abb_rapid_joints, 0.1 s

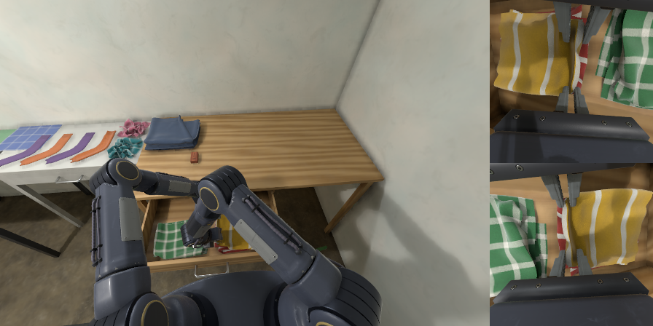R joints -44 90 2 84 116 -44 -79, 374 86 728, 24 -30 -92, 0 -95 31, 21. L joints 13 76 15 84 -34 32 -158, 475 87 730, -12 -31 -94, 0 95 -31, 10. Torso joints 585. Base. Head -6 49. Camera 51 -6 1599, 65 -7 -75, -10 -100 0
T_ROB_R: MoveAbsJ [-43.8,90.4,1.9,84.1,116.3,-44.1,-79.1], vmax, fine, tool0;
T_ROB_R: g_MoveTo 21.1;
T_ROB_L: MoveAbsJ [13.2,76.0,14.6,83.6,-34.0,32.3,-158.1], vmax, fine, tool0;
T_ROB_L: g_MoveTo 10.2;
Set_torso [584.8];
Set_base [0.0,0.0,0.0];
Set_head [-5.6,48.8];

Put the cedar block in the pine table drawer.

T_ROB_R: MoveAbsJ [-43.9,90.7,2.4,83.3,116.7,-44.8,-79.5], vmax, fine, tool0;
T_ROB_R: g_MoveTo 24.6;
T_ROB_L: MoveAbsJ [13.7,75.9,14.8,83.7,-34.2,32.5,-158.4], vmax, fine, tool0;
T_ROB_L: g_MoveTo 20.3;
